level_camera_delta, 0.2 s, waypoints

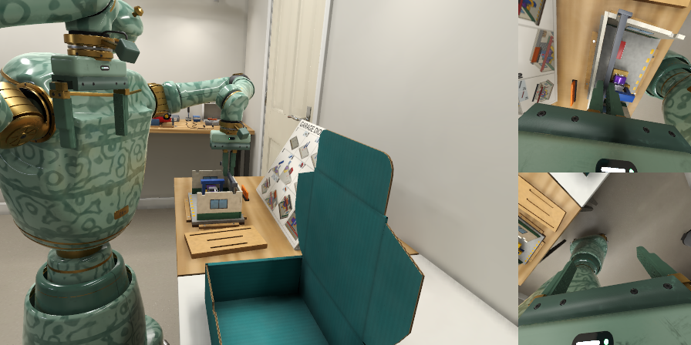R -263 114 544, 0 100 0, -28 0 -96, 110. L -74 288 941, -2 100 0, -97 -2 -26, 7. Base. Camera 410, 2 29 96, 100 -6 0

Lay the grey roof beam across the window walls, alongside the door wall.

R500500500 L500501500500500500499 B500500500
